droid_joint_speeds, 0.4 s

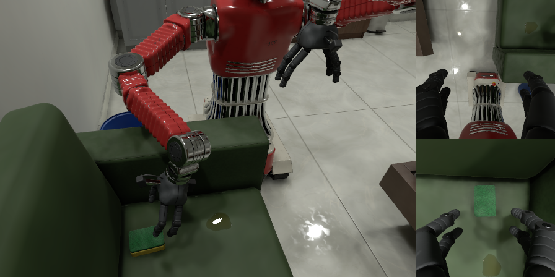R joints 114 41 -90 70 -111 94 24, 735 -403 541, 3 -35 -93, -100 -9 0, 88, tips 18 -52 147, 18 52 146, -18 52 146, -18 -52 146. L joints 147 20 -88 94 -62 99 -13, 543 25 802, 0 0 -100, 0 -100 0, 126, tips 18 74 147, 18 -74 147, -18 -74 147, -18 74 147. Torso joints 55. Camera 1182 -354 1195, -74 13 -66, 17 99 0

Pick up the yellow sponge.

[-0.14, 0.02, -0.03, -0.14, -0.06, -0.20, -0.10, 0.30, 0.000, 0.000, 0.000, 0.000, 0.000, 0.000, 0.000, 0.000, 0.000, 0.000, 0.000, 0.000, 0.00, 0.00, 0.00, 0.00, 0.00, 0.00, 0.00, 0.00, 0.000, 0.000, 0.000, 0.000, 0.000, 0.000, 0.000, 0.000, 0.000, 0.000, 0.000, 0.000, 0.000]
